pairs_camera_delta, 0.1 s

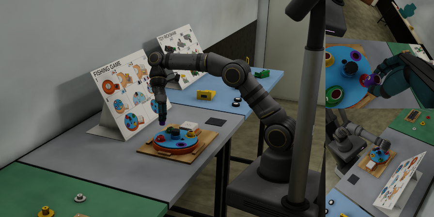R -3 32 1692, -1 93 36, 4 36 -93, 23, tips 13 20 105, 21 57 105, 6 56 105. Base. Camera 761, 0 -93 -36

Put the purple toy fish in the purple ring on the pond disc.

position x=+35 y=+17 z=-36 rotation rx=+0.0 ry=-18.5 rz=-7.7 grip=-15 thumb thumb_x=+1 thumb_y=+8 thumb_z=-1 index index_x=-1 index_y=-4 index_z=-1 middle middle_x=+0 middle_y=-4 middle_z=-1 | base forward=+0 left=+0 turn_left=+0.0
